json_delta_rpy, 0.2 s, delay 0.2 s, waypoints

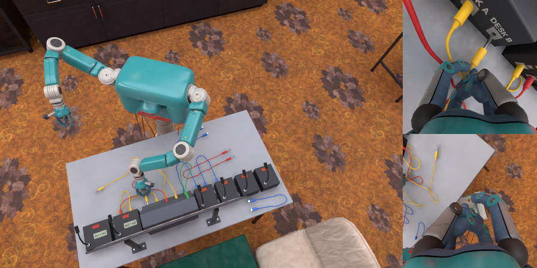R 359 -409 291, 38 18 -91, -82 -39 -42, 0, tips 0 18 95, 12 0 123, 0 -16 67, -12 0 123. L 561 87 33, 45 28 -85, 72 44 53, 0, tips 0 -18 95, 7 0 121, 0 16 67, -7 0 121. Base. Camera 907 506 1659, -45 -11 -88, -27 96 1

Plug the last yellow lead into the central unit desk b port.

{"right": {"position": {"x": 0.3, "y": -0.9, "z": -0.1}, "thumb": {"thumb_x": 0.0, "thumb_y": 5.4, "thumb_z": -11.1}, "index": {"index_x": 0.3, "index_y": 0.0, "index_z": 0.1}, "middle": {"middle_x": 0.0, "middle_y": -0.7, "middle_z": 9.1}, "ring": {"ring_x": 0.1, "ring_y": 0.0, "ring_z": 0.0}}, "left": {"position": {"x": 9.1, "y": 5.4, "z": -0.1}, "rotation": {"roll": -0.1, "pitch": 0.5, "yaw": 0.5}, "thumb": {"thumb_x": 0.0, "thumb_y": -5.8, "thumb_z": -10.9}, "index": {"index_x": -9.9, "index_y": 0.0, "index_z": -5.9}, "middle": {"middle_x": 0.0, "middle_y": 0.4, "middle_z": 8.9}, "ring": {"ring_x": 9.9, "ring_y": 0.0, "ring_z": -5.9}}, "base": {"forward": -0.6, "left": 0.0, "turn_left": 0.0}}
